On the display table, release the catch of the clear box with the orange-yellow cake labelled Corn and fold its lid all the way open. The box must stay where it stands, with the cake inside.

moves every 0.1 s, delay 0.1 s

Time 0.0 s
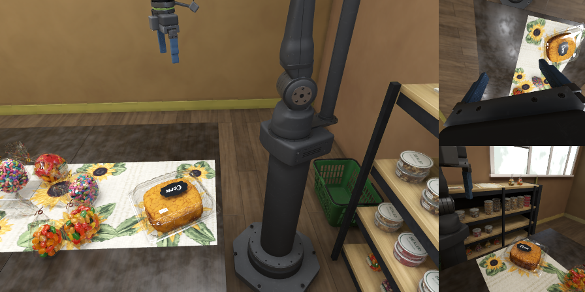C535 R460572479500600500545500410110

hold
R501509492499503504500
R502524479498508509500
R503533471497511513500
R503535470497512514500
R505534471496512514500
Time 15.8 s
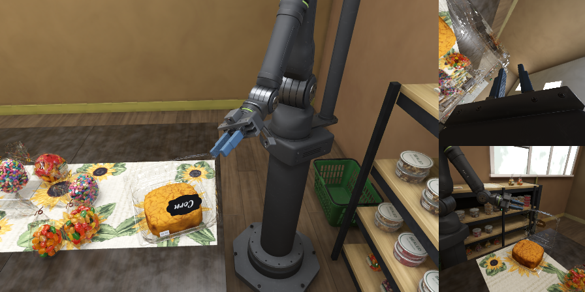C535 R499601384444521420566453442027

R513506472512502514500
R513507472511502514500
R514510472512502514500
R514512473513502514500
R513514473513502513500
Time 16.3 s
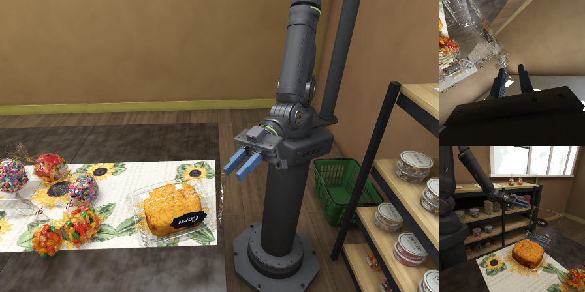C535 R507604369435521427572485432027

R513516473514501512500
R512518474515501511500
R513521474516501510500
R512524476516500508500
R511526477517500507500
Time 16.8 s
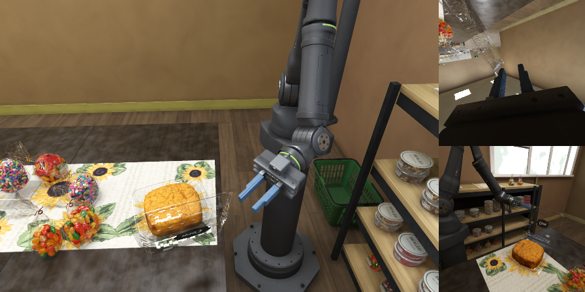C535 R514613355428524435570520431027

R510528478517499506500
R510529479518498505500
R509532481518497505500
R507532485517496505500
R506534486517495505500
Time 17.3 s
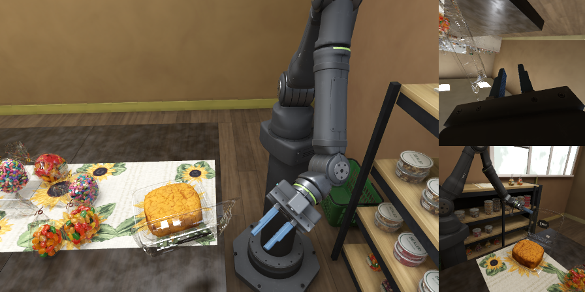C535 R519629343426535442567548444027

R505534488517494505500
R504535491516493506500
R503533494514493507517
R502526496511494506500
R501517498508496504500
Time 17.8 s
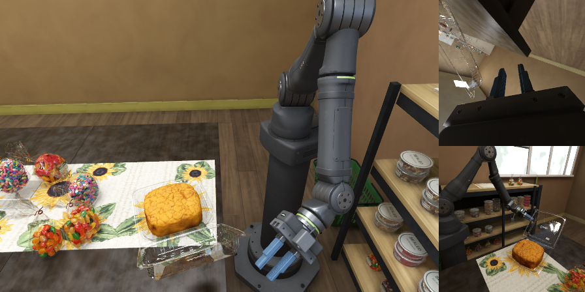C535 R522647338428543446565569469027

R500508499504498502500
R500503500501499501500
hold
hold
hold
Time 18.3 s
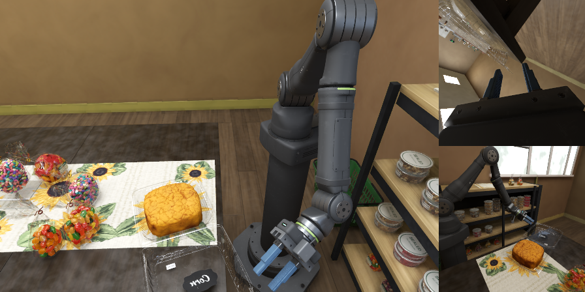C535 R522652337428544446563574476044

hold
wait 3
R510493507500500500540
R521485515500500500540
R525474518500500500540
R522465516500500500540
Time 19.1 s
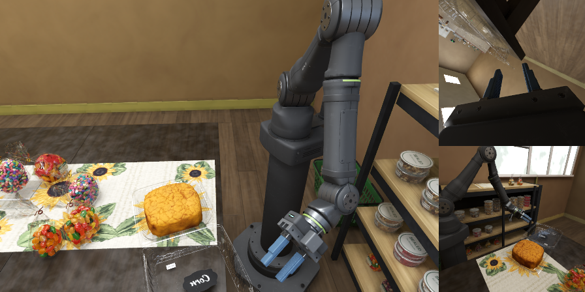C535 R528647341428544446563574476044

R516455511500500500540
R509453506500500500536
R503468502
hold
hold
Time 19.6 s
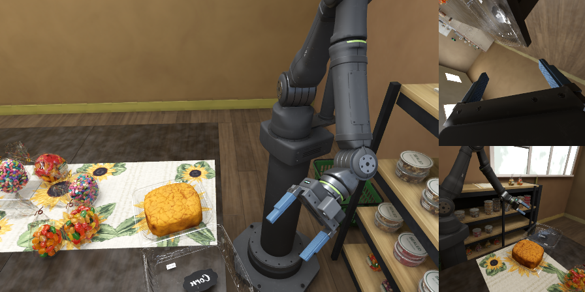C535 R534628346428544446563574476110

R500500500
hold
hold
hold
hold
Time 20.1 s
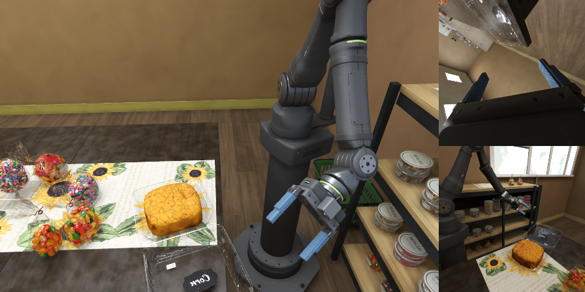C535 R534628346428544446563574476110

hold
hold
hold
hold
hold
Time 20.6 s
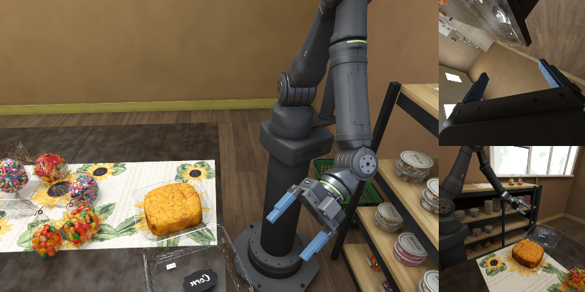C535 R534628346428544446563574476110

done
